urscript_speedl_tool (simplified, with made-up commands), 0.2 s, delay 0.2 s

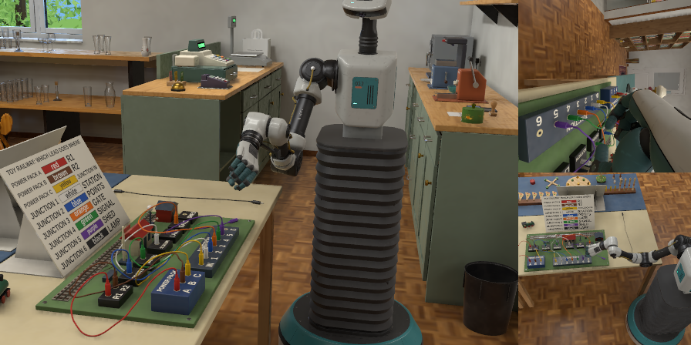R -67 498 1651, -62 74 -27, 39 -1 -92, 12, tips 17 28 106, 17 66 108, 7 44 74, -10 40 66, -21 39 60. Base. Camera 1416, 1 26 96, 100 -2 0

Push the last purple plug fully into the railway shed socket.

speedl(in_tool([-0.016, -0.057, 0.018, 0.00, 0.70, 0.05]), a=5)
rq_move(225)
set_thumb([0.000, 0.000, 0.000])
set_index([0.000, 0.000, 0.000])
set_middle([0.000, 0.000, 0.000])
set_ring([0.000, 0.000, 0.000])
set_little([0.000, 0.000, 0.000])
set_base([0.000, 0.000, 0.00])
